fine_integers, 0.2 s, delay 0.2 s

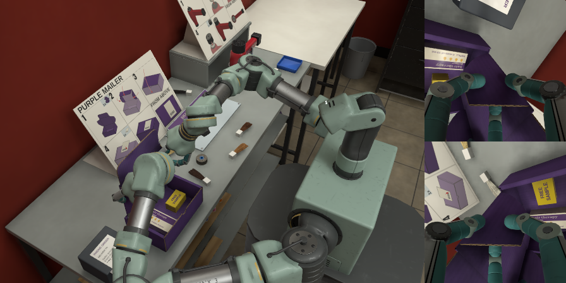R 533 31 982, 49 7 -87, -53 81 -24, 30, tips 0 -24 147, 20 11 147, -20 12 147. L 533 210 981, 50 -8 -86, 55 80 24, 30, tips 0 23 147, 19 -12 147, -20 -11 147. Base. Camera 12 672 1849, 35 -62 -70, -87 -49 0
53290,3057,98230,-8204,24935,-1234,3048,0,-2364,14700,1960,1125,14702,-2034,1173,14685,53264,21046,98114,8587,24765,1218,3007,0,2325,14652,1927,-1245,14721,-1987,-1143,14686,0,0,0

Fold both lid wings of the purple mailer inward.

51430,-708,100828,-12305,23139,93,3115,0,-2329,14691,1954,1360,14608,-2027,1181,14691,51368,24666,101130,12854,22887,-166,3069,0,2334,14651,1938,-1417,14619,-1992,-1158,14683,1,15,0
